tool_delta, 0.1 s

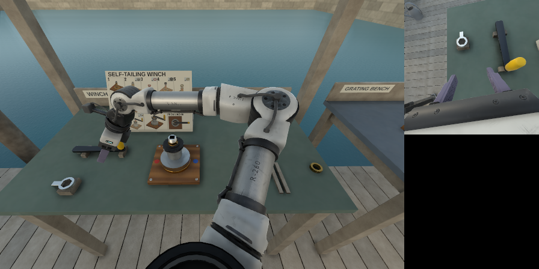R -326 410 368, -57 82 -7, -12 0 99, 68. Base. Camera 570, 0 68 74, 100 0 0

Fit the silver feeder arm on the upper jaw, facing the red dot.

R547490551498500502500 B500500500
